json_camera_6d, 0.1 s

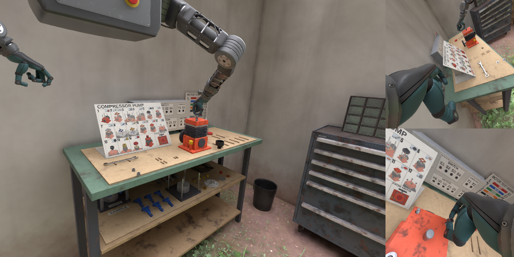R 29 -82 1231, -7 97 24, -54 -24 81, 3, tips 17 34 106, 18 59 108, 6 45 62, -10 43 56. L -646 -168 772, -6 97 24, -54 17 -82, 30, tips 15 -16 107, 16 -78 108, 6 -44 74, -10 -40 66. Base. Camera 425, 6 -97 -24
{"right": {"position": [0.029, -0.082, 1.231], "rotation": [-0.842, 0.070, -0.535, -0.535, -0.236, 0.811], "gripper": 0.003, "thumb": [0.017, 0.034, 0.106], "index": [0.018, 0.059, 0.108], "middle": [0.006, 0.045, 0.062], "ring": [-0.010, 0.043, 0.056]}, "left": {"position": [-0.646, -0.168, 0.772], "rotation": [0.837, 0.177, -0.517, -0.543, 0.167, -0.823], "gripper": 0.030, "thumb": [0.015, -0.016, 0.107], "index": [0.016, -0.078, 0.108], "middle": [0.006, -0.044, 0.074], "ring": [-0.010, -0.040, 0.066]}, "base": [0.000, 0.000, 0.000]}

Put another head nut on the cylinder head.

{"right": {"position": [0.028, -0.077, 1.232], "rotation": [-0.842, 0.071, -0.535, -0.535, -0.236, 0.811], "gripper": 0.000, "thumb": [0.018, 0.038, 0.103], "index": [0.020, 0.052, 0.105], "middle": [0.006, 0.045, 0.062], "ring": [-0.010, 0.043, 0.056]}, "left": {"position": [-0.646, -0.168, 0.772], "rotation": [0.837, 0.177, -0.517, -0.544, 0.167, -0.823], "gripper": 0.030, "thumb": [0.015, -0.016, 0.107], "index": [0.016, -0.078, 0.108], "middle": [0.006, -0.044, 0.074], "ring": [-0.010, -0.040, 0.065]}, "base": [0.000, 0.000, 0.000]}
